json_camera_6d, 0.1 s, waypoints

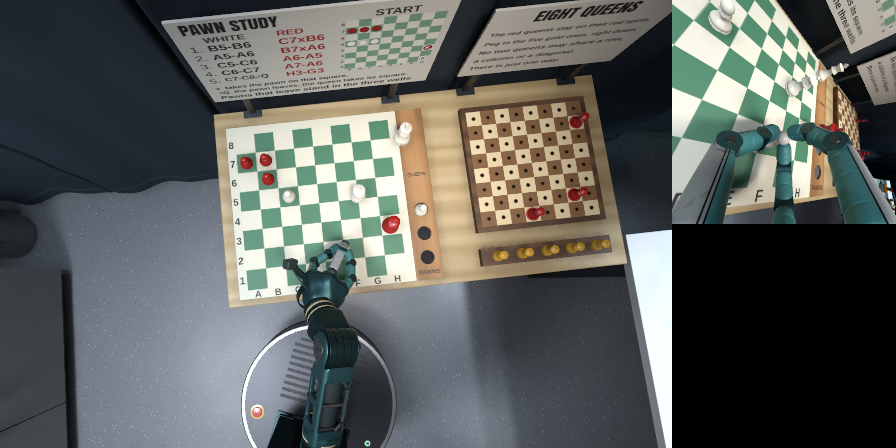R 13 56 954, 34 -67 67, 91 5 -41, 13, tips 0 -14 152, 12 7 152, -14 8 153. Base. Camera 1015, 0 -12 -99
{"arm": {"position": [0.013, 0.056, 0.954], "rotation": [-0.242, -0.745, -0.622, 0.910, 0.047, -0.411], "gripper": 0.013, "thumb": [0.000, -0.014, 0.152], "index": [0.012, 0.007, 0.152], "middle": [-0.014, 0.008, 0.153]}, "base": [0.000, 0.000, 0.000]}

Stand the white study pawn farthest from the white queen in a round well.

{"arm": {"position": [0.065, 0.060, 0.955], "rotation": [-0.236, -0.748, -0.620, 0.906, 0.061, -0.419], "gripper": 0.000, "thumb": [0.000, -0.011, 0.151], "index": [0.011, 0.005, 0.152], "middle": [-0.010, 0.005, 0.151]}, "base": [0.000, 0.000, 0.000]}
